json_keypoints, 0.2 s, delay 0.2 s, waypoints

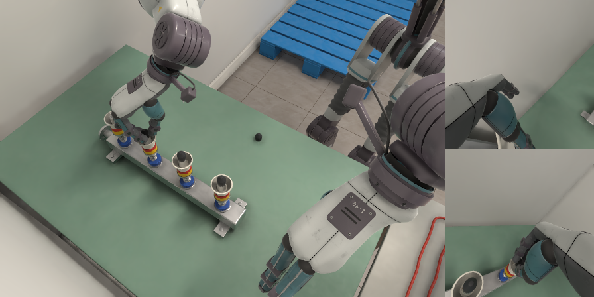R 758 -196 187, 1 1 -100, 86 -51 0, 5, tips 16 41 152, 33 62 153, 8 71 155. L 729 243 323, 0 0 -100, -100 0 0, 119, tips 21 13 152, 30 -130 154, 6 -130 154. Base. Camera 900 271 794, -35 -43 -83, -77 64 -2
{"right": {"points": [757.0, -197.1, 307.3, 747.1, -189.6, 187.3, 768.8, -202.4, 187.4], "thumb": [16.3, 41.1, 151.9], "index": [32.8, 61.9, 152.9], "middle": [8.0, 71.5, 154.7]}, "left": {"points": [729.5, 242.8, 442.7, 660.0, 242.9, 322.7, 799.0, 242.9, 322.7], "thumb": [21.4, 13.5, 151.9], "index": [30.0, -129.6, 153.6], "middle": [5.8, -130.1, 154.5]}, "base": [0.0, 0.0, 0.000]}

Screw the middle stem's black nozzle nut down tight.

{"right": {"points": [757.6, -198.8, 307.3, 750.6, -192.3, 187.3, 765.7, -205.4, 187.4], "thumb": [26.1, 65.1, 144.7], "index": [30.9, 56.9, 150.8], "middle": [7.4, 54.5, 146.1]}, "left": {"points": [729.5, 241.9, 442.6, 659.9, 242.0, 322.6, 798.9, 241.9, 322.6]}, "base": [0.4, 0.3, -0.001]}
